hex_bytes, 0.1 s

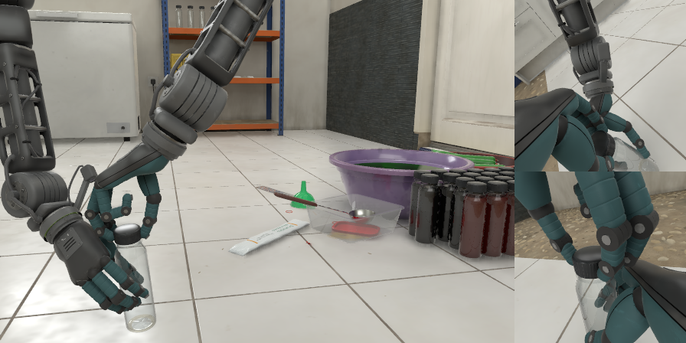R -186 306 635, 64 72 27, 32 7 -95, 35, tips 15 20 124, 20 69 125, 3 71 125, -13 66 121. L -192 212 627, 1 100 1, 100 -1 4, 31, tips 15 -25 124, 24 -70 125, 6 -72 125, -10 -40 63. Base. Camera 380, 0 19 98, 100 0 0

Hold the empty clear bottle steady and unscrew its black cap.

800800800800800800CA68008008008008008008008008008008008008037F27FC8007ED583D497F183A8248047DD80B8007E580D800800800800800800
